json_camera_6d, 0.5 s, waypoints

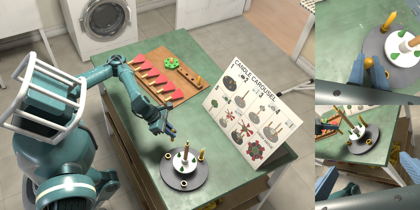R 14 384 933, 38 -29 88, 76 63 -12, 110. L 66 119 1264, 63 58 51, -18 75 -63, 13. Base. Camera 1180, 0 -64 -77
{"right": {"position": [0.014, 0.384, 0.933], "rotation": [0.525, -0.717, -0.458, 0.764, 0.635, -0.118], "gripper": 0.110}, "left": {"position": [0.066, 0.119, 1.264], "rotation": [0.752, -0.307, -0.584, -0.182, 0.754, -0.632], "gripper": 0.013}, "base": [0.000, 0.000, 0.000]}

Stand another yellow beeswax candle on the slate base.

{"right": {"position": [0.014, 0.384, 0.933], "rotation": [0.525, -0.717, -0.459, 0.764, 0.634, -0.118], "gripper": 0.110}, "left": {"position": [0.054, 0.151, 1.240], "rotation": [0.743, -0.273, -0.612, -0.239, 0.746, -0.622], "gripper": 0.000}, "base": [0.000, 0.000, 0.000]}
